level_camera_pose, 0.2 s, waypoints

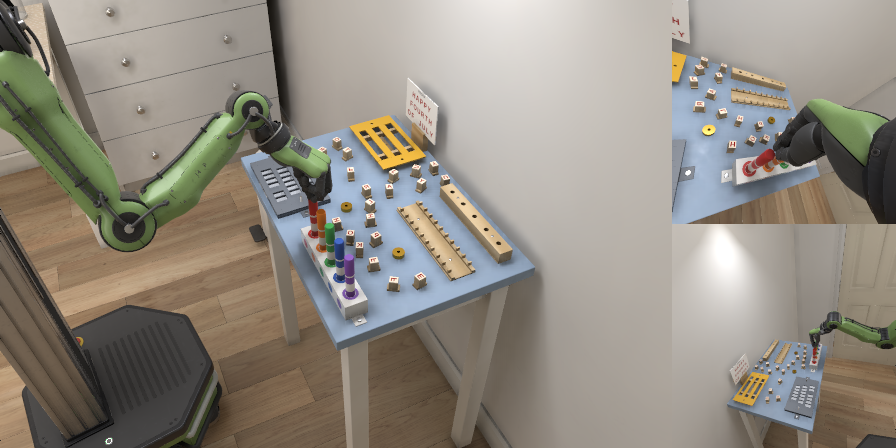R -77 765 897, 0 100 0, 98 0 -22, 0, tips 15 41 124, 24 49 125, 6 49 125, -10 41 62. Base. Camera 927, -3 69 73, 100 4 0
R481691474500600500598500478000t500500500i500500500m500500500r500500500 B500500500

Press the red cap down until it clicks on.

R480693477500600500599500484000t501510496i499497498m499498498r500500499
